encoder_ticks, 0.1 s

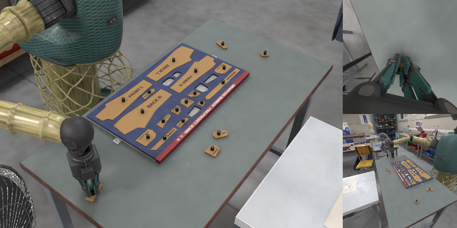R joints 124 83 55 102 -87 -88 -129, 629 -622 19, 0 0 -100, 55 83 0, 11. Torso joints 492. Base. Camera 1214 -1047 996, -40 58 -71, 83 56 -1
3458,2990,2675,3210,1062,1049,584,11,492,0,0,2048

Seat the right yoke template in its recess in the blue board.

3469,2990,2680,3209,1067,1034,584,0,492,0,0,2048
